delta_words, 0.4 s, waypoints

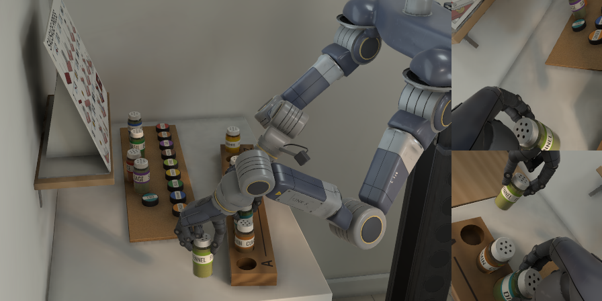R 63 815 1244, -2 100 5, -88 1 -48, 34, tips 16 21 124, 24 71 125, 5 70 125, -11 43 56, -22 42 51. L -29 792 1073, 0 100 0, 92 -1 -39, 34, tips 15 -21 124, 24 -70 125, 5 -69 125, -10 -43 56, -22 -42 51. Base. Camera 1772, 1 47 88, 100 -3 0

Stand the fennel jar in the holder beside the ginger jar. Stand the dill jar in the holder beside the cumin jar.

R down 16 tipaway 0 close 14t503539485i498480493m500479492r501499500l501499501 L right 0 close 15t504460485i496522493m500519492r500500500l501500500 B500500500
